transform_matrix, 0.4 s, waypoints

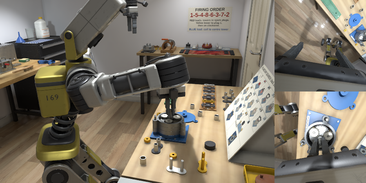R 399 -100 926, 0 0 -100, 100 -5 0, 11. L 339 340 1230, 0 0 -100, 0 -100 0, 110. Base. Camera 54 -972 1366, 21 91 -35, 97 -24 -3
right matrix: 0.046 0.999 0.001 0.399 0.999 -0.046 0.004 -0.100 0.004 0.001 -1.000 0.926; gripper: 0.011
left matrix: 1.000 0.001 0.001 0.339 0.001 -1.000 0.000 0.340 0.001 0.000 -1.000 1.230; gripper: 0.110
base: 0.000 0.000 0.000

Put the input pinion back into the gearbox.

right matrix: 0.046 0.999 0.002 0.399 0.999 -0.046 0.004 -0.099 0.004 0.002 -1.000 0.924; gripper: 0.007
left matrix: 1.000 0.002 0.001 0.339 0.002 -1.000 0.000 0.340 0.001 0.000 -1.000 1.229
